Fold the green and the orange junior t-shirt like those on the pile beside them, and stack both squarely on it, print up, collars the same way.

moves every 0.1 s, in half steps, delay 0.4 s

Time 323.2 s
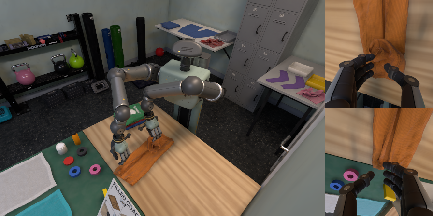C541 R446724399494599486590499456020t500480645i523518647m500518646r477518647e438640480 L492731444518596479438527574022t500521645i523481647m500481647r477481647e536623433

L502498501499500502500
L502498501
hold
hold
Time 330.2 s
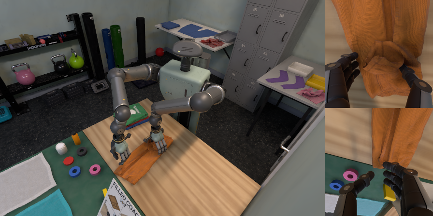C541 R446724399494599486590499456020t500480645i523518647m500518646r477518647e438640480 L498746437505600492441509580097t500559645i523444647m500444647r477446647e550631417

L502464501500498500500
L500448500503496502500t500501500i500498500m500498500r500496500
L501442498505492503500t500505500i500494500m500494500r500493500
L502442489507484507500r500493500
L501448479509478508500m500496499
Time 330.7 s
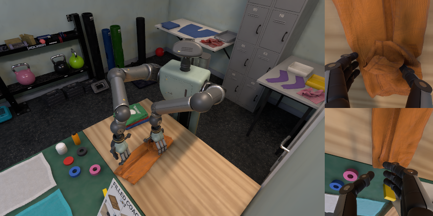C541 R446724399494599487590499456020t500480645i523518647m500518646r477518647e438640480 L498744437505600492441509580097t500559645i523444647m500444647r477446647e551629417

L499454467512478507500
L499460460512478507500
L498468457511478509500
L500476458509482508500
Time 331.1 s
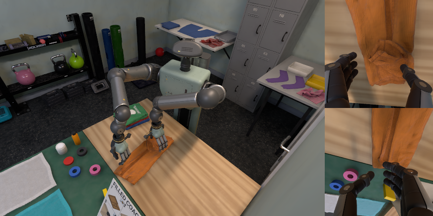C541 R446724399494599486590499456020t500480645i523518647m500518646r477518647e438640480 L498732436502600497434503575106t500563645i523439647m500439647r477439647e561624415

L499486467506486506500
L499492476502490504500
L500496488502496501500
L501498498
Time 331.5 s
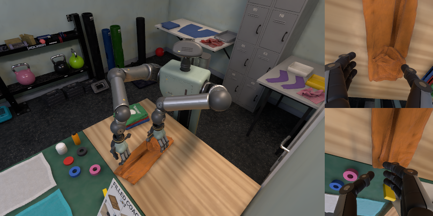C541 R446724399494599487590499456020t500480645i523518647m500518646r477518647e438640480 L498724427495600506422493563108t500564645i523439647m500438646r477439647e572625411

L501498503500500500500
L501498503
hold
hold
